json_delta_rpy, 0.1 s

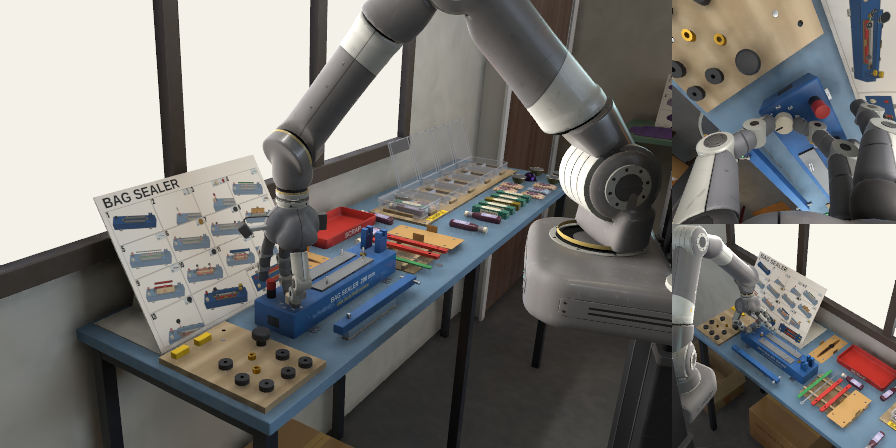R 576 23 70, 1 -2 -100, 62 -79 2, 20, tips 0 -23 174, 30 95 176, 0 21 177, -30 104 173. Base. Camera 196 1032 595, 27 -90 -34, -96 -29 3

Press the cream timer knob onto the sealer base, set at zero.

{"arm": {"position": {"x": -0.1, "y": 0.3, "z": -2.1}, "grip": 0.04}}
